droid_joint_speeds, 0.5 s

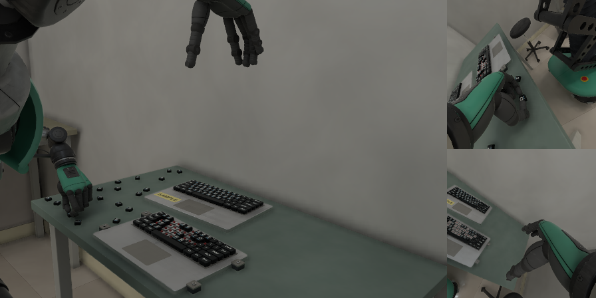R joints 10 123 29 115 113 -72 39, 418 -265 454, 0 0 -100, 100 0 0, 96, tips 15 -12 123, 21 106 124, 4 106 125, -13 107 122, -28 104 102. L joints 36 73 -54 104 109 -61 -81, 373 264 1, 0 -1 -100, 5 100 -1, 6, tips 17 -31 107, 18 -60 108, 6 -44 74, -10 -40 66, -21 -39 60. Torso joints 268. Base. Camera -89 -810 500, 67 69 -26, 72 -69 2

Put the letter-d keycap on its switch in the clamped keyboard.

[0.00, 0.00, 0.00, 0.00, 0.00, 0.00, 0.00, 0.00, 0.000, 0.000, 0.000, 0.000, 0.000, 0.000, 0.000, 0.000, 0.000, 0.000, 0.000, 0.000, 0.000, 0.000, 0.000, 0.00, 0.00, 0.00, 0.00, 0.00, 0.00, 0.00, 0.97, 0.003, -0.002, -0.003, 0.002, 0.003, -0.003, 0.000, 0.000, -0.007, 0.002, 0.000, -0.006, -0.001, 0.000, -0.004, 0.000, 0.000, 0.000, 0.000]
